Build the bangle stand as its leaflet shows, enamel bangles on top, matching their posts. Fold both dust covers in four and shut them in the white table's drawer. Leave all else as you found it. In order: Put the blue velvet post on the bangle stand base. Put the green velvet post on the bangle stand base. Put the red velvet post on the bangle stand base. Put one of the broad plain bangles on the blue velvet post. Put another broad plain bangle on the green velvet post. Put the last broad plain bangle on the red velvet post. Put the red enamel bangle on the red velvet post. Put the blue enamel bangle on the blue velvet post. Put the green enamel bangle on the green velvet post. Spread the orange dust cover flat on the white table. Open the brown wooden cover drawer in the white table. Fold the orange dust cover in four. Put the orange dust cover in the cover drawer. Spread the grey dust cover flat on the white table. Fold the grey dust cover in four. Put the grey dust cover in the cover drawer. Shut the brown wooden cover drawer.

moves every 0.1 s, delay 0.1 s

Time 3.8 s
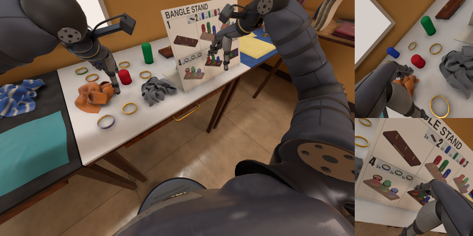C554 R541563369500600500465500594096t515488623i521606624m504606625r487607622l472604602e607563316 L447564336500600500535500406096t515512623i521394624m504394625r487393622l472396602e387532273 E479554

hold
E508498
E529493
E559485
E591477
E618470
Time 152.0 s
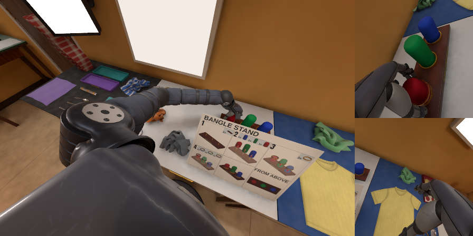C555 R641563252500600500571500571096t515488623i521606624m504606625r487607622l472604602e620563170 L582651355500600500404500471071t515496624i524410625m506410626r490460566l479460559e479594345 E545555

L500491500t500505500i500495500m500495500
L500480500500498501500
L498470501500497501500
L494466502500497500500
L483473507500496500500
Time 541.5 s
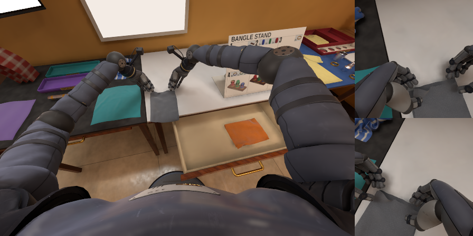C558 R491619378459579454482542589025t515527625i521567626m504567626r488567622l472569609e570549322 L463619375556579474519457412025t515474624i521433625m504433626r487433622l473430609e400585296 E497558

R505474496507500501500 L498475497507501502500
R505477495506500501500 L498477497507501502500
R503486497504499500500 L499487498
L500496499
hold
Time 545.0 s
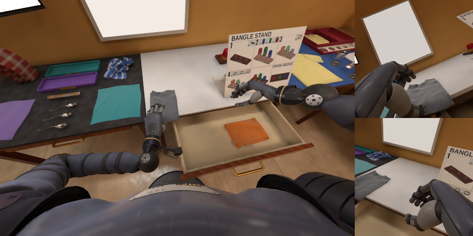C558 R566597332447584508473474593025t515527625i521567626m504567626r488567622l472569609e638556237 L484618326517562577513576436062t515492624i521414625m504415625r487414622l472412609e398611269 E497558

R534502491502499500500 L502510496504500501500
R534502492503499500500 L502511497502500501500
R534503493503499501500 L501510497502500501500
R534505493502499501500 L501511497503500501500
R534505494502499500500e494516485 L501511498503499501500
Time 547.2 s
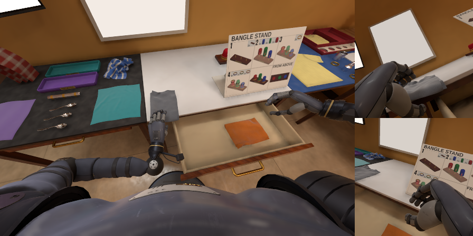C558 R599601326445582514472466590025t515527625i521567626m504567626r488567622l472569609e633569220 L484628328514554583512582444062t515492624i521414625m504415625r487414622l472412609e400614266 E497558

L498499506
L498499506e499497505
L499499505e500497505
L499500505e500498503
L499500505e500499502
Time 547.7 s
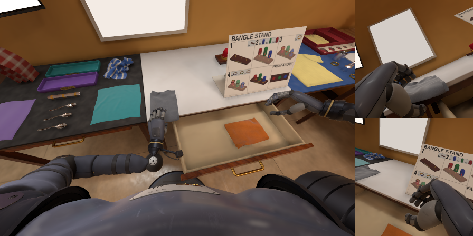C558 R599601326445582514472466590025t515527625i521567626m504567626r488567622l472569609e633569219 L484628331514554583512582444062t515492624i521414625m504415625r487414622l472412609e400612268 E497558

L498499505e500499502
L498499505e500498502
L499500505
L499500504
hold
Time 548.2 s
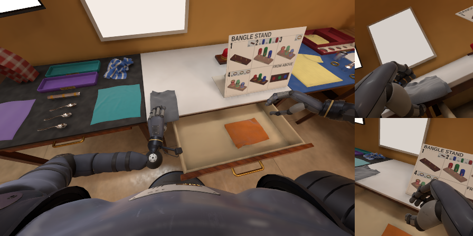C558 R599601326445582514472466590025t515527625i521567626m504567626r488567622l472569609e633569219 L483628334514554583512582444062t515492624i521414625m504415625r487414622l472412609e399612269 E497558

hold
Lt500498500i500502500m500501500r500501500l500501500
L501500499t500490500i500510500m500509500r500509500l500510500
Lt500487500i500513500m500512500r500512500l500512500
L501500498t500488500i500512500m500512500r500512500l500511500
L500499498t500497500i500502500m500501500r500506500l500504500
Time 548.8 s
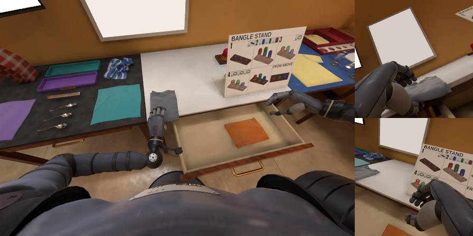C558 R599601326445582514472466590025t515527625i521567626m504567626r488567622l472569609e633569219 L483628333514554583512582444039t515480624i521427625m504426625r487425622l472424609e400612269 E497558

L500499498t501484497i500508499m500503499r500505500l500504500
L500499498t500498500i500502500m500503500l500502500
L501499498t500495499i500503500m500503500r500504500l500504500
L500499498t500497500i500503500m500503500r500505500l500505500
L500499498t500494499i500505500m500503500r500505500l500505500
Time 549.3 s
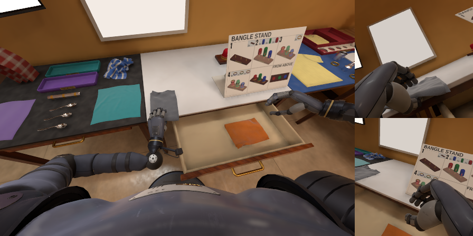C558 R599601326445582514472466590025t515527625i521567626m504567626r488567622l472569609e633569219 L484627332514554583512582444027t515472623i521431625m504429625r487432622l472430609e400612269 E497558

Lt500504501i500499500m500501500r500498500l500498500
L501499499
L501498499
hold
hold
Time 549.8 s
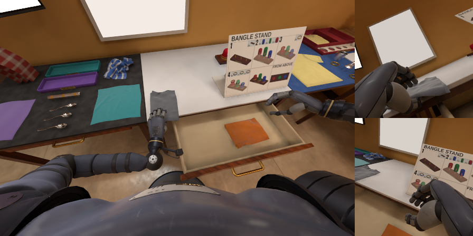C558 R599601326445582514472466590025t515527625i521567626m504567626r488567622l472569609e633569220 L484626332514554583512582444031t515476624i521430625m504430625r487430622l472428609e400612269 E497558

L499500500
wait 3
L500500499t500499500m500501500r500503500l500502500
Lt500495500i500504500m500504500r500506500l500505500
L500500499r500506500
L500500499t500496500m500504500r500506500l500505500
L500500499499500499500t500496500i500504500m500504500r500506500l500505500
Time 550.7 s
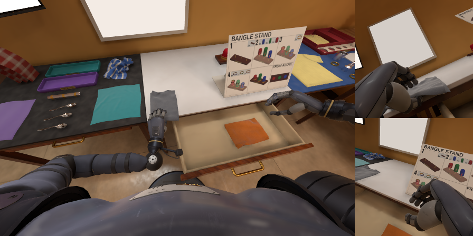C558 R599601326445582514472466590025t515527625i521567626m504567626r488567622l472569609e633569220 L484626331514554583512582444022t515471624i521434625m504434625r487436622l472433609e400612268 E497558

L500500498t500496500i500504500m500504500r500506500l500505500
Li500504500m500504500r500506499l500505500
L500500499t500496500i500504500m500504500r500506499l500505500
L500500499t500496500i500504500m500504500r500506500l500505500
Lt499496500i500504500m500504500r500505500l501506500
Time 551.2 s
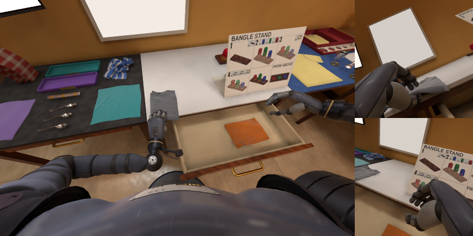C558 R599601326445582514472466590025t515527625i521567626m504567626r488567622l472569609e633569220 L484626331515555582512582443012t516467624i521439625m504440625r487445621l472440609e400612268 E497558

L500500499t499496500i500504500m500504500r500505500l501506500
L500500499t500496500i500504500m500504500r500506500l500506500
L500500499t500495500i500504500m500505500l500505500
Lt500495500i500505500m500505500l500505500
Lt500494500i500506500m500505500
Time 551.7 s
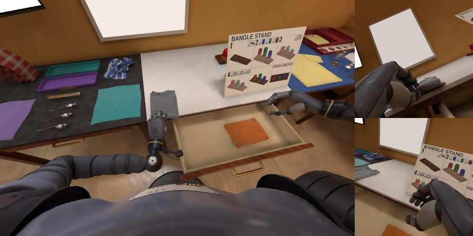C558 R599601326445582514472466590025t515527625i521567626m504567626r488567622l472569609e633569220 L484626330515555582512582443002t515462625i521444626m504446625r487452622l472449609e400613268 E497558

Lt500492499i500507499m500505500
Lt500496499i500509498m500506500
Lt502479492i499513495m501506497
L500500500t504462483i497521491m501510494
Lt506449472i496526487m502513492
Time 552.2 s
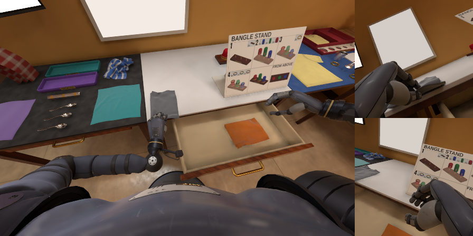C558 R599601326445582514472466590025t515527625i521567626m504567626r488567622l472569609e633569220 L484626330515555582512582443000t515464626i522448626m504449627r487452622l472451609e400613268 E497558

hold
Lm503514492
hold
L500498501499499500500i496528486
L499492503496499500500
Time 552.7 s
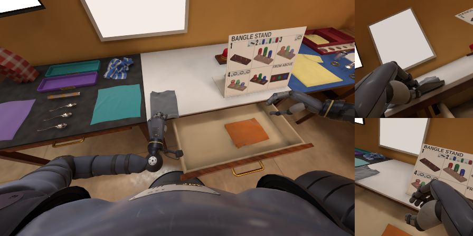C558 R599601326445582514472466590025t515527625i521567626m504567626r488567622l472569609e633569220 L484626330514555582512581443000t516461626i522447627m504448627r487452623l472452609e400613268 E497558

L498486505493500499500
L498480507489500498500e496492511
L498475508487500498500e498490515
L498474508487500498500e500490516
L498474507487499498500e502491516
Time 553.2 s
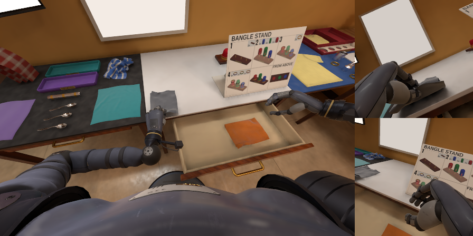C558 R599601326445582514472466590025t515527625i521567626m504567626r488567622l472569609e633569219 L483617333516569571515569430000t515461626i522447627m504448627r487452622l472452609e399608274 E497558

L498474507487500498500e504490518
L498475507487501499500e503488519
L498477508488503499500e501486518
L499477508488504499500e500484518
L498476507487505500500e500482519
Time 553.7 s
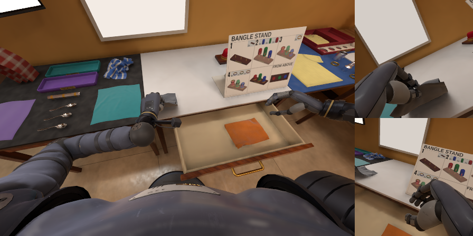C558 R599601326445582514472466590025t515527625i521567626m504567626r488567622l472569609e633569219 L482604337519583552514550414000t515461626i522447627m504448627r487452622l472452609e400601284 E497558

L498477507487505500500e500481519
L499478506488505499500
L499478506488505499500
L499479505488505500500
L499482503489506500500
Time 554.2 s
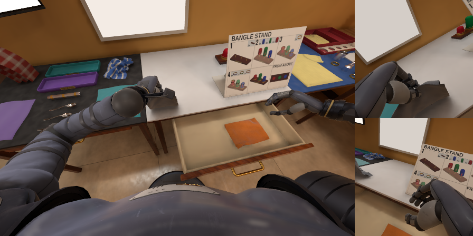C558 R599601326445582514472466590025t515527625i521567626m504567626r488567622l472569609e633569219 L482591339524593529506528404000t515461626i522447627m504448627r487452622l472452609e401591293 E497558

L500485500492509500500
L501488498494512501500
L501490497495513501500
L500490495495512501500
L501490494496512501500
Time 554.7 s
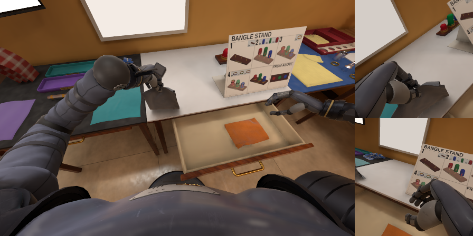C558 R599601326445582514472466590025t515527625i521567626m504567626r488567622l472569609e633569220 L482584338526596510486514402000t516461626i522446627m504448627r487452622l472452609e399586296 E497558

L502490493496512501500
L502491492495512501500
L502492491495513501500
L502493491495513501500
L502495491496512501500
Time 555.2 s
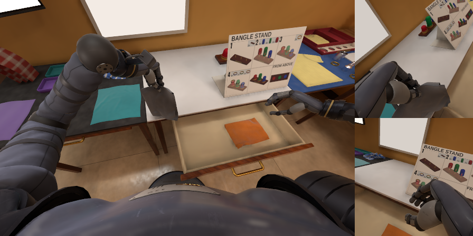C558 R599601326445582514472466590025t515527625i521567626m504567626r488567622l472569609e633569219 L483579333525597495462505407000t516461626i522446627m504448627r487453622l472452609e398582297 E497558

L502497492496512501500
L502499490497513501500
L503500488499513500500
L502501487499513500500
L502502486499513500500
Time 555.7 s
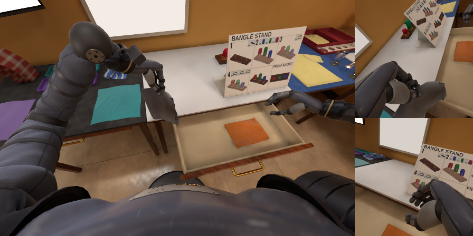C558 R599601326445582514472466590025t515527625i521567626m504567626r488567622l472569609e633569219 L484578326520597484439500421000t516461626i522446627m504448627r487453622l472452609e398582297 E497558

L503502485500513500500
L503502484500514500500
L503503484500514500500
L502503484500513500500
L502503485500513500500
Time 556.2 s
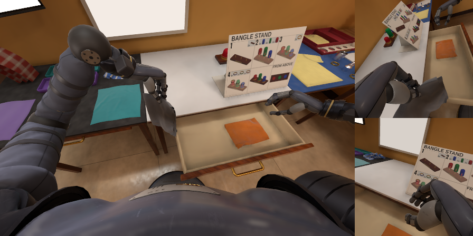C558 R599601326445582514472466590025t515527625i521567626m504567626r488567622l472569609e633569219 L486580318516597480422500437000t516461626i522446627m504448627r487453622l472452609e398584296 E497558

L502504486500513500500
L503504486499513500500
L502505486499513500500
L502508485500512500500
L502514482500511500500
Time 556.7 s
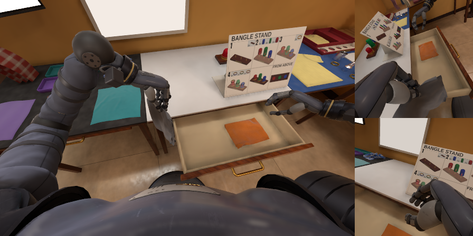C558 R599601326445582514472466590025t515527625i521567626m504567626r488567622l472569609e633569219 L487582310511597477409500458000t516460626i522446627m504448627r487453622l472452609e399586296 E497558

L502519482500510500500
L502522483500508500500
L502523486500507500500
L501523489500507500500
L500520492500505500500
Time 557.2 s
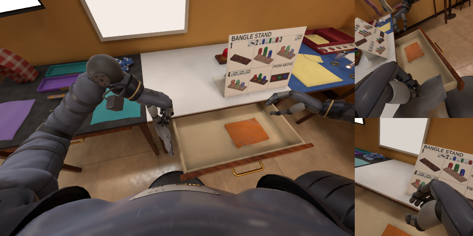C558 R599601326445582514472466590025t515527625i521567626m504567626r488567622l472569609e633569220 L488594301506597476403500475000t516460626i522446627m504448627r487453622l472452609e398593290 E497558

L500515495499503500500
L500509498500502500500
hold
L500501499500501500500
hold
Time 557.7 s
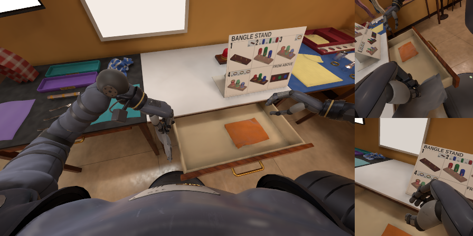C558 R599601326445582514472466590025t515527625i521567626m504567626r488567622l472569609e633569219 L488599299505597475402500480000t516460626i522446627m504448627r487453622l472452609e398596287 E497558

L500500500
hold
hold
hold
hold
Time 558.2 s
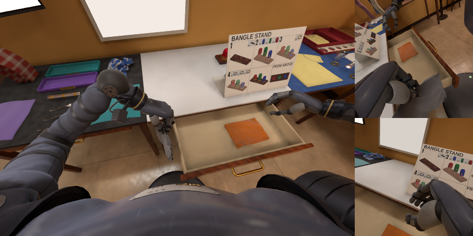C558 R599601326445582514472466590025t515527625i521567626m504567626r488567622l472569609e633569219 L488600299505597475402500480000t516460626i522446627m504448627r487453622l472452609e398596287 E497558

hold
hold
hold
hold
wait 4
L505500501
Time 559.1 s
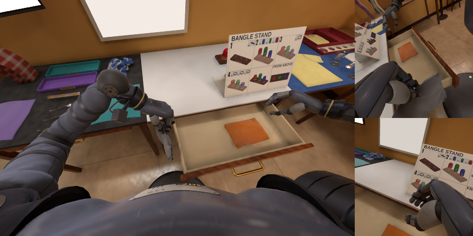C558 R599601326445582514472466590025t515527625i521567626m504567626r488567622l472569609e633569219 L488600299505597475402500480000t516460626i522446627m504448627r487453622l472452609e398596287 E497558

L510500502
L516501503
L520501504
L521502505
L520503505
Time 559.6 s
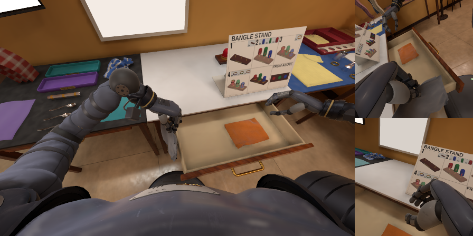C558 R599601326445582514472466590025t515527625i521567626m504567626r488567622l472569609e633569219 L497600301505597475402500480000t516460626i522446627m504448627r487453622l472452609e406597293 E497558

L520504504
L520504504
L520505504
L520505504
L519506504
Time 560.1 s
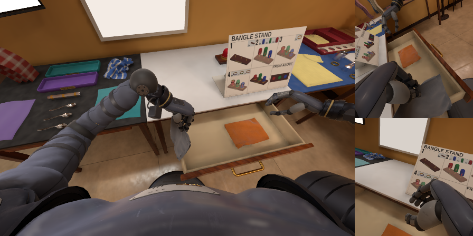C558 R599601326445582514472466590025t515527625i521567626m504567626r488567622l472569609e633569219 L509603304505597475402500480000t516460626i522446627m504448627r487453622l472452609e415598297 E497558

L519507504
L519507504
L519507504
L519508504500499500500
L519509503
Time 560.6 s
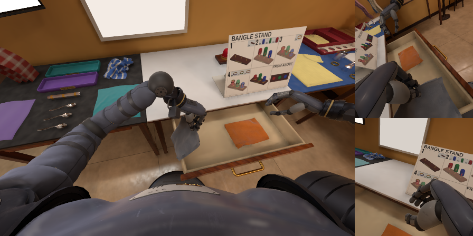C558 R599601326445582514472466590025t515527625i521567626m504567626r488567622l472569609e633569219 L519607306505597474402499479000t516460626i522446627m504448627r487453622l472452609e424599299 E497558

L518510504500500501500
L517511504500500502500
L517513503
L516514503500500501500
L515514503500500502500
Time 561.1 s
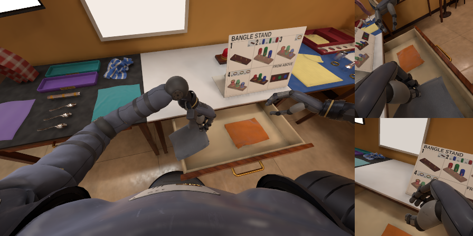C558 R599601326445582514472466590025t515527625i521567626m504567626r488567622l472569609e633569219 L528614308502597474402497479000t516460626i522446627m504448627r487453622l472452609e433600301 E497558

L515513503
L516513503500500501500
L516514503
L515515503500500501500
L514514503500500502500
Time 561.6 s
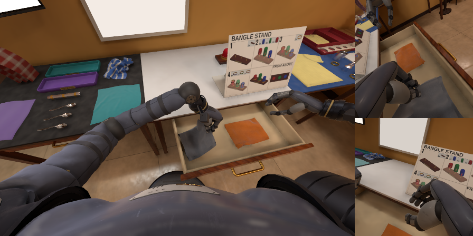C558 R599601326445582514472466590025t515527625i521567626m504567626r488567622l472569609e633569219 L537622309499596473402494479000t516460626i522446627m504448627r487453622l472452609e441601300 E497558

L513513503
L512512503500500501500
L509509502
L505506501
L502503500
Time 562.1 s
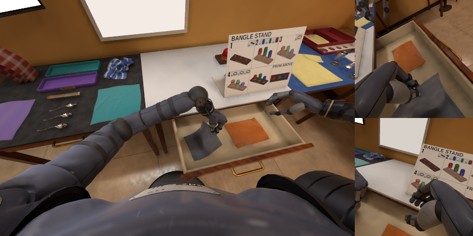C558 R599601326445582514472466590025t515527625i521567626m504567626r488567622l472569609e633569219 L543628311497596473402492479000t516460626i522446627m504448627r487453622l472452609e446602300 E497558

hold
hold
hold
L502502501
L506505501500500501500e503495504
L509508501e504490508
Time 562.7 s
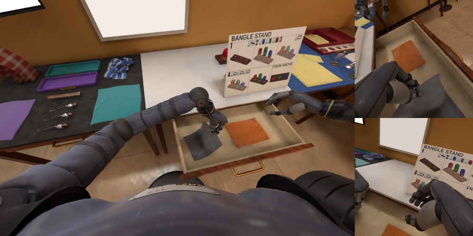C558 R599601326445582514472466590025t515527625i521567626m504567626r488567622l472569609e633569220 L544629311497596473403491480000t516460626i522446627m504448627r487453622l472452609e448601301 E497558

L510509502e505488508
L511510502e506488507
L511511501499500500500e507488507
L510511501e508489507
L510511502500500501500e508489507
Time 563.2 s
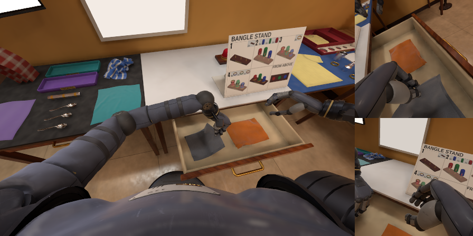C558 R599601326445582514472466590025t515527625i521567626m504567626r488567622l472569609e633569220 L550635312496596472403490480000t516460626i522446627m504448627r487453622l472452609e451595305 E497558

L510511502e509489506
L510511501e509490505
L509512501e509491504
L509512501
L509512501500500500500
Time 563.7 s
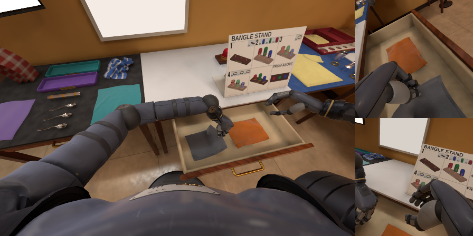C558 R599601326445582514472466590025t515527625i521567626m504567626r488567622l472569609e633569219 L556642312495596472403489480000t516460626i522446627m504448627r487453622l472452609e456590307 E497558

L508513501500500501500
L508513501
L508513501
L507511500
L505510500
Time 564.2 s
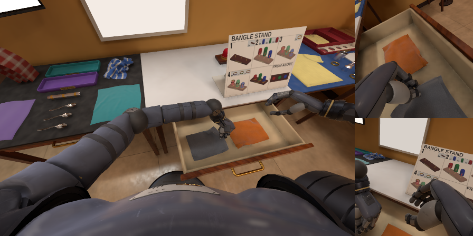C558 R599601326445582514472466590025t515527625i521567626m504567626r488567622l472569609e633569219 L560649313494596472403488480000t516460626i522446627m504448627r487453622l472452609e462592304 E497558

L504508500
L503506501
hold
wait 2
Lt505455475i497527487m501514492r500499500l500499500
L501499500t503471486i498515493m501505495r500493500l499493501
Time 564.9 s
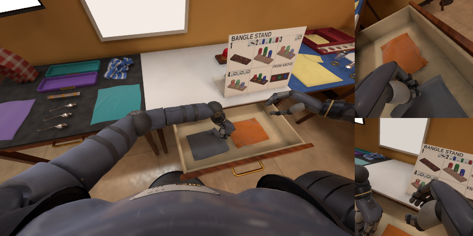C558 R599601326445582514472466590025t515527625i521567626m504567626r488567622l472569609e633569219 L562652313494596472403488480000t516460626i522446627m504448627r487453622l472452609e464593303 E497558

Lt500498496i499495499m499490499r500482502l498486501
L501499500t498515499i499492498m498487500r500480501l500480500
Lt499518499i500485498m499485499r501488499l501486499
L501499500t499517500r501493498
Lt500506500i500493500m500496499r500497499l501496499
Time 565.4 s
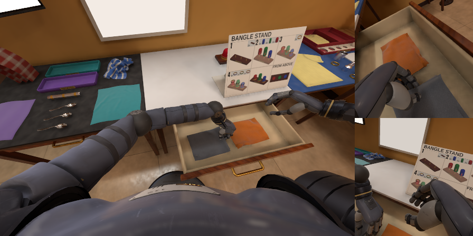C558 R599601326445582514472466590025t515527625i521567626m504567626r488567622l472569609e633569219 L562651313494596472403488480024t515473624i521434625m504433625r488433622l472432610e465593303 E497558

hold
L500499500i500501501l500498500
L501499500
L501499500501500499500t500499500i500501500
hold
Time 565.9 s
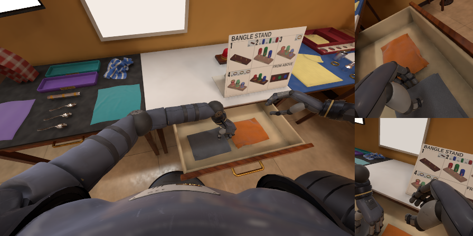C558 R599601326444582514472466590025t515527625i521567626m504567626r488567622l472569609e633569219 L563651313495596473403489480030t515476624i521431626m504431625r487431622l472429609e465593303 E497558

L500500500
hold
hold
hold
L505495501500500498500
L509489502500500496500
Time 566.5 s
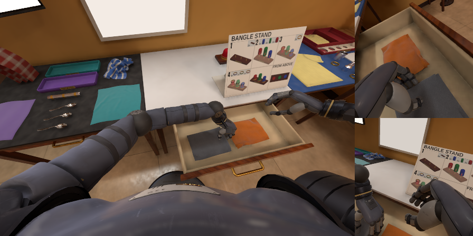C558 R599601326445582514472466590025t515527625i521567626m504567626r488567622l472569609e633569219 L563651313495596473403489480029t515475624i521431625m504431625r487431622l472429609e465593303 E497558

L506481502501500495500
L501474502501500494500
L497472501501500495500e486491509
L494471500501499496500e484484513
L488473499e481480515
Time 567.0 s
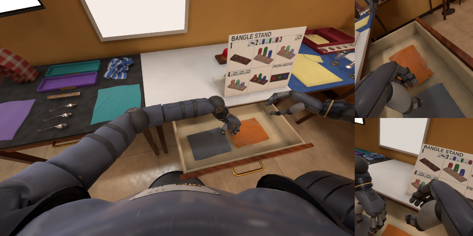C558 R599601326444582514472466590025t515527625i521567626m504567626r488567622l472569609e633569219 L565638314504597475402499479029t515475624i521431625m504431625r487431622l472429609e460588307 E497558

L483476498500499499500e478485512
L480478498500498498500e476491508
L478480497
L476483496500499499500
L476484497500498499500
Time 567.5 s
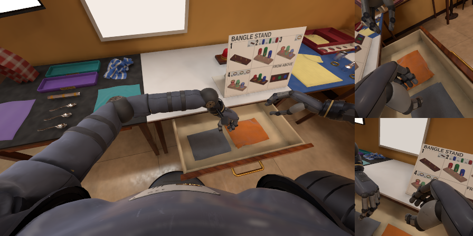C558 R599601326444582514472466590025t515527625i521567626m504567626r488567622l472569609e633569220 L553625313509597476403503476029t515475624i521431625m504431625r487431622l472429609e446583311 E497558

L475484497
L474485496499499499500
L474486496499499499500
L474487496500499499500
L474487496500498499500
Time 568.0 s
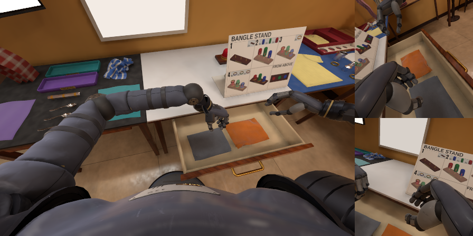C558 R599601326444582514472466590025t515527625i521567626m504567626r488567622l472569609e633569220 L541617311511596476404505473029t515475624i521431625m504431625r487431622l472429609e431581311 E497558

L474487496500498500500
L474486496500498500500e475498495
L473487496500498499500
L473488496500498499500
L473488496500498500500
